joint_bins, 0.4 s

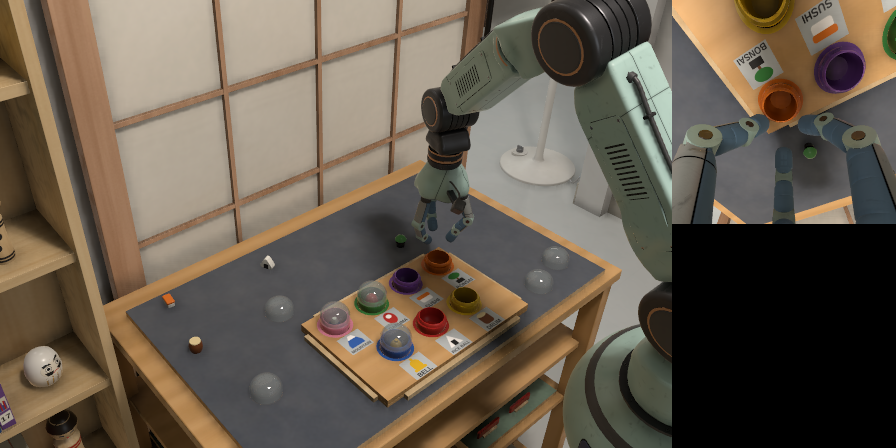R joints 96 30 107 16 45 -48, -73 -480 100, 0 0 -100, 51 -86 0, 32, tips 0 -25 147, 20 12 147, -21 12 147. Torso joints 160. Base. Camera 727 209 861, -51 -63 -58, -78 63 0

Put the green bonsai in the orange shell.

126 155 79 123 149 138 61 128 128 128 128 128 128 128 128 128 128 128 128 128
